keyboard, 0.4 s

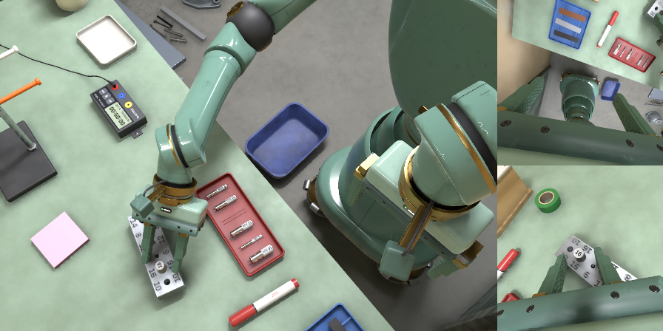R -147 784 207, -21 71 -67, -96 -1 29, 44. L 170 515 170, 0 100 0, -69 0 72, 110. Camera 837, 0 90 44, 100 0 0

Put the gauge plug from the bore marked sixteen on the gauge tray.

R> f2 s1
